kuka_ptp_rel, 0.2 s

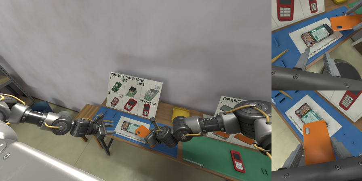R joints 76 7 -125 103 -22 -35 -74, 439 56 93, 28 49 -83, 87 -50 0, 74. L joints 50 68 -109 121 7 -22 -123, 398 270 104, 50 -50 -70, -71 -71 0, 37. Torso joints 838. Camera 128 26 775, 68 23 -70, 32 -95 0

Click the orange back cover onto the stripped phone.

R: PTP_REL {A1 -2.01, A2 -0.50, A3 -0.47, A4 -6.16, A5 6.13, A6 8.01, A7 -11.34}
R: GRIP(69.6)
L: PTP_REL {A1 -0.01, A2 -0.06, A3 0.00, A4 -0.02, A5 -0.01, A6 -0.06, A7 0.01}
